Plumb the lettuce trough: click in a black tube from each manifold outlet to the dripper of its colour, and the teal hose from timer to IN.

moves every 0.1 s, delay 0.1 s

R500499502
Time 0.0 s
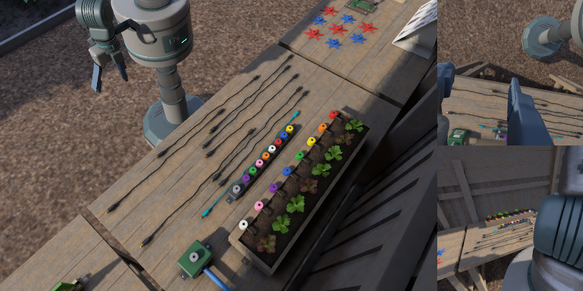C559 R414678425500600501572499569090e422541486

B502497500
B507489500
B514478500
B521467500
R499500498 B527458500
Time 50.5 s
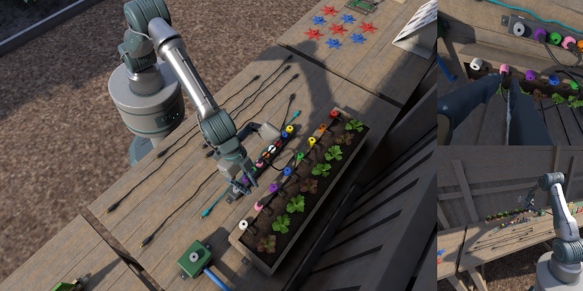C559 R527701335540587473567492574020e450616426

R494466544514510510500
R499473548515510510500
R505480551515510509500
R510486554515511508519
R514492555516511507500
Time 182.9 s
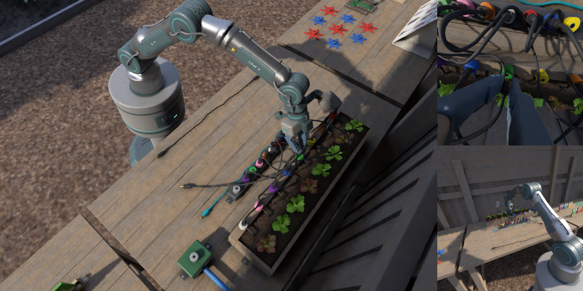C559 R575713374529592474574496567015e478627439

R507496509
R510498512
R510501512
R510502510
R507501507
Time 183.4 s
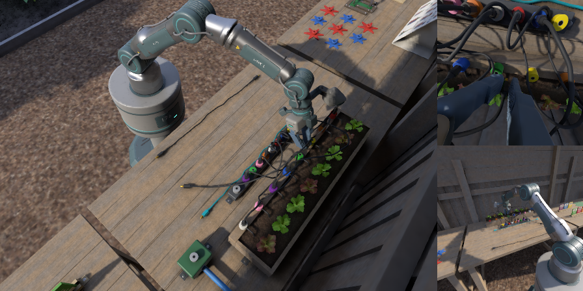C559 R580713379528592474574496567015e480629441

R503500504
hold
hold
hold
R495502498
R491505494
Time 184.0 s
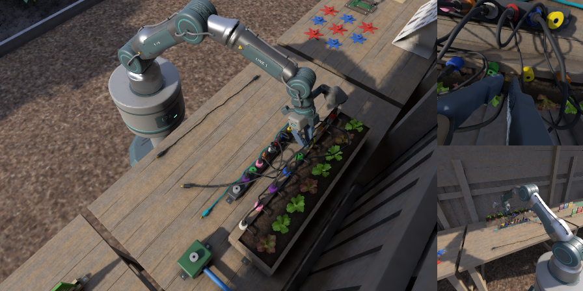C559 R582714380529592474574496567015e482630441

R487503490
R486499488
R487497488500501500500
R490497491
R494498495
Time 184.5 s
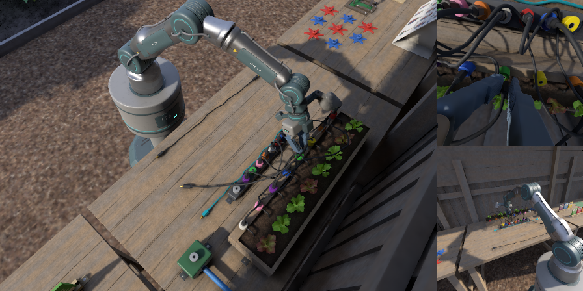C559 R576715374529592474575496566015e479628439

hold
hold
hold
R497498501
R497497501499500500500
hold
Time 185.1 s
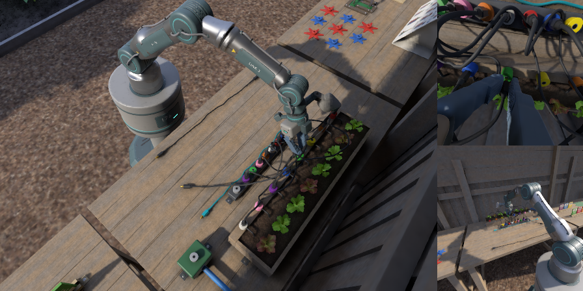C559 R575715374528592473575496566015e478628439

R498499500
R498502500
R499504500500500500490
R499505500
R498505500
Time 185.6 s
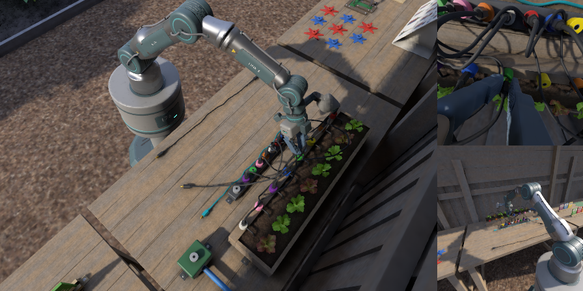C559 R575716374528592473575497566015e478628439

R499508500501500500500
R498511500502500499500
R498515501503500500500
R497519502504500501500
R497523502504500503500
